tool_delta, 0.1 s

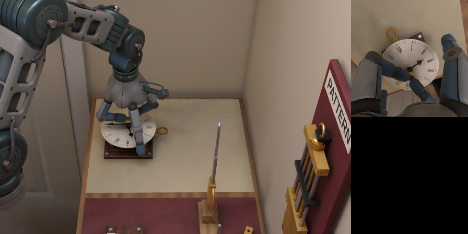R -91 958 963, 0 100 0, -93 1 -37, 7, tips 0 -13 127, 97 0 156, 0 13 127, -98 0 156. Camera 1768, 2 70 72, 100 -3 0

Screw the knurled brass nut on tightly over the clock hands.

R500500503500500500493t500503497i500500500m500494495r500500500
